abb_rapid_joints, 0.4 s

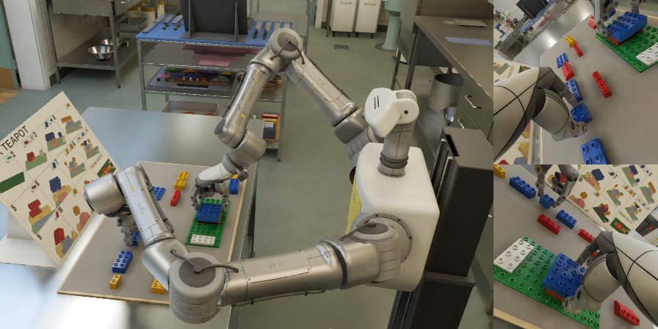R joints 125 49 -111 119 -105 56 -81, 531 -54 897, 1 1 -100, 100 5 1, 43, tips 12 9 134, 16 88 135, 7 48 68, -11 47 60. L joints 79 49 -59 86 109 -69 -34, 703 109 890, 0 0 -100, -11 99 0, 17, tips 15 -27 134, 16 -73 136, 7 -47 80, -11 -43 72. Torso joints 546. Base. Camera 242 1046 1702, 14 -85 -50, -98 -18 3
T_ROB_R: MoveAbsJ [125.2,49.0,-111.0,118.7,-104.7,56.0,-81.5], vmax, fine, tool0;
T_ROB_R: g_MoveTo 42.5;
T_ROB_R: Set_thumb [11.8,9.4,133.9];
T_ROB_R: Set_index [15.6,88.0,134.9];
T_ROB_R: Set_middle [6.6,48.3,67.8];
T_ROB_R: Set_ring [-10.6,47.0,60.0];
T_ROB_L: MoveAbsJ [79.3,49.4,-59.4,85.9,109.3,-68.6,-33.6], vmax, fine, tool0;
T_ROB_L: g_MoveTo 16.9;
T_ROB_L: Set_thumb [14.6,-26.8,134.3];
T_ROB_L: Set_index [16.4,-72.6,135.9];
T_ROB_L: Set_middle [7.0,-47.1,80.5];
T_ROB_L: Set_ring [-10.8,-43.4,71.6];
Set_torso [546.3];
Set_base [0.0,0.0,0.0];

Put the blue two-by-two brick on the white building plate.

T_ROB_R: MoveAbsJ [129.4,50.1,-111.4,117.8,-97.0,64.8,-74.1], vmax, fine, tool0;
T_ROB_R: g_MoveTo 47.7;
T_ROB_R: Set_thumb [11.8,7.1,134.0];
T_ROB_R: Set_index [16.6,95.0,134.9];
T_ROB_R: Set_middle [6.6,47.7,76.8];
T_ROB_R: Set_ring [-10.6,45.2,67.2];
T_ROB_L: MoveAbsJ [80.1,56.2,-60.1,105.5,108.1,-64.0,-20.4], vmax, fine, tool0;
T_ROB_L: g_MoveTo 0.0;
T_ROB_L: Set_thumb [16.9,-51.4,126.1];
T_ROB_L: Set_index [20.4,-48.9,127.2];
T_ROB_L: Set_middle [7.0,-47.2,75.4];
T_ROB_L: Set_ring [-10.8,-43.5,66.7];
